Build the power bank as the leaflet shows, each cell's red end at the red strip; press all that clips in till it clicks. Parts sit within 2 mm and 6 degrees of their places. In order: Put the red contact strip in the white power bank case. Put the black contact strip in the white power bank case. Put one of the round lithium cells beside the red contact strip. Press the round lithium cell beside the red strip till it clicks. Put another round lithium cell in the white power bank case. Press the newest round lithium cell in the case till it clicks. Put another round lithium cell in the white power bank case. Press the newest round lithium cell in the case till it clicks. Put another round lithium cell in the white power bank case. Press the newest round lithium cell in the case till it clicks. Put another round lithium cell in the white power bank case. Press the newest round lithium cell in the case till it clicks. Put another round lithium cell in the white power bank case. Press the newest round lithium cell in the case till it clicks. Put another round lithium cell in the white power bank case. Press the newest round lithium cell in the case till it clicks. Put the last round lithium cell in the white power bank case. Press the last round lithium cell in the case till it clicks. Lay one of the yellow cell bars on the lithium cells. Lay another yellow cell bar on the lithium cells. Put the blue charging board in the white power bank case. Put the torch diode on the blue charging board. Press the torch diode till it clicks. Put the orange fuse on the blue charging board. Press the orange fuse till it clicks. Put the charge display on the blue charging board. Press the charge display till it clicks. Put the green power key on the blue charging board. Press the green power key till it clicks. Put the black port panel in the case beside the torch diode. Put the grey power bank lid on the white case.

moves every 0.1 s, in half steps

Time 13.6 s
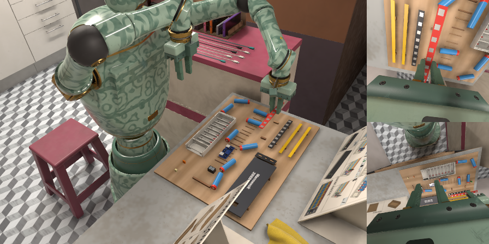C541 R489643465501600500561499579033e437584413 L566695475500600500421500561015e547614540

R513504494508492494500 L490402497499506497500
R523510488516488488500 L478404491494518492500e481444521
R535514484524484485500 L454404481484538484500
R542516482531480481500 L431408472474556477500
R547518479536476480500 L416426467464566476500
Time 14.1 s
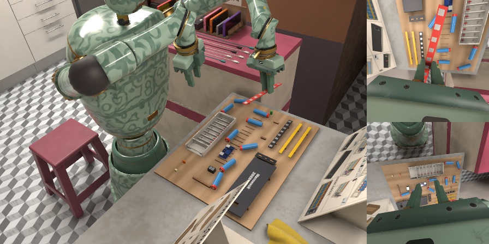C541 R498647461512597523547474584033e437597401 L555666470512597481448523582015e543600549

R549518478538476481500 L407448462458570480500
R549518478540476481500 L403472461454572485500
R545516479536478484500 L401488460454572492500
R535512482529484488500 L400494464454570498500
R525508487521488492500 L409496469457564503500
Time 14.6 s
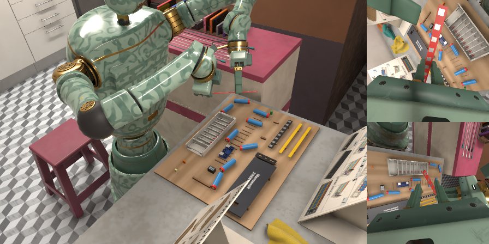C541 R509652454517582555525442578033e437621391 L528660460494579439508562578015e547610562

R514504494512492495500 L435502479469544505500
R507502498507496498500 L464510488482524505500
L484510497492512504500
L496504501
hold
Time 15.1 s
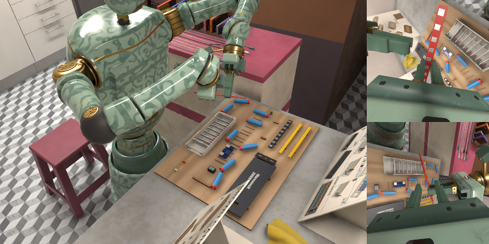C541 R511652454516579560522438576033e438625390 L521662457481571432519571568015e549619564

hold
hold
hold
R497498501
L500500500
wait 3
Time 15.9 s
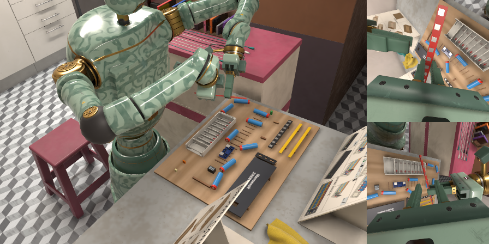C541 R511652454516579560522438576033e438625390 L521662457481571432519571568015e549619564

R501504504503500499489
R503514509505500497500
R506528514512500495500
R508536519516502495500
R507530517514502496500 L498500499
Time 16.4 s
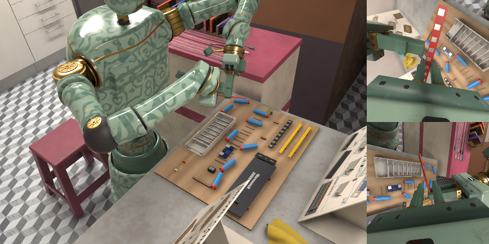C541 R512659457519572566520431569022e438632390 L521662457481571432519571568015e549619564

R505518510509500497500
R503508505
hold
hold
R498498499500500500478
hold
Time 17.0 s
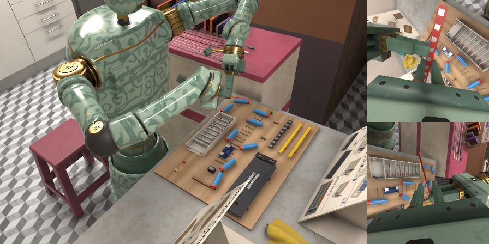C541 R513661458520570569519429567022e438636390 L521662457481571432519571568015e549619564

hold
R499500502
hold
hold
L497498501500500500514
hold
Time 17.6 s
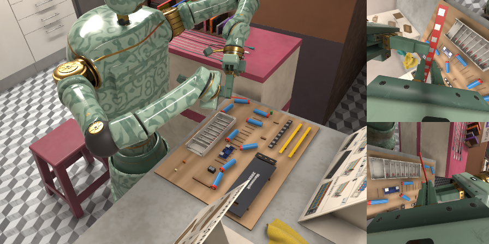C541 R513661458520570569520429567002e438636389 L521662457481571432519570568016e549619564

hold
hold
L500498500
L502492507
L503482518
R499506502496494501500 L505470529
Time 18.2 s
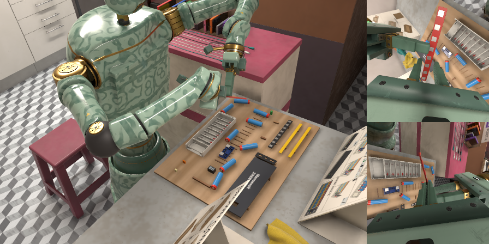C541 R513661458520570569519429567002e438636390 L522661458481571432519570568029e549618566

R499516504489484503500 L515464538507500498500
R499536508476466503500 L543460564541498490500
R501554509463448503500 L568452589576498480500e472406474
R501568509456438499500 L571450592585500477500e463390451
R504574508452432493500 L566454582581500477500e461402439
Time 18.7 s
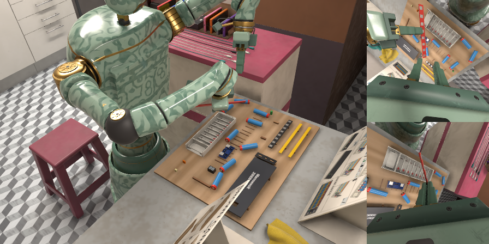C541 R513673460495586551491448585002e451634399 L535649478491595470525532591029e543602566

R508574507452430487500 L547466557560500483500e471436447
R510574507454428481500 L527478534535500488500e480462464
R514574509457430476500 L514492517517500493500
R514572509463436471500
R512564508476452476500
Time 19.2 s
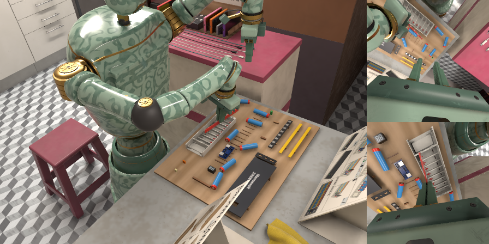C541 R516693462493600506431491572002e463638413 L542644486500600499527501596029e538592558

R507554504486470485500
R503536503494486492500
R501518503
R500508500
R498502499
